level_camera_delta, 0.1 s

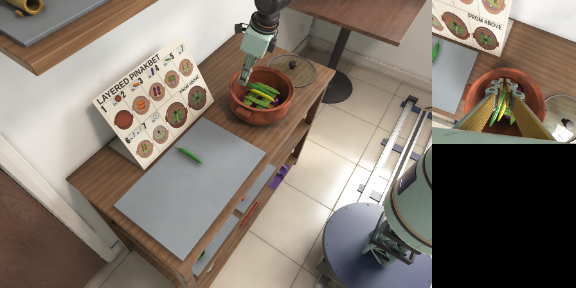R 102 781 872, -18 98 8, 40 0 92, 6. Camera 1703, 0 81 59, 100 1 0

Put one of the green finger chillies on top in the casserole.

R499527498500497501494
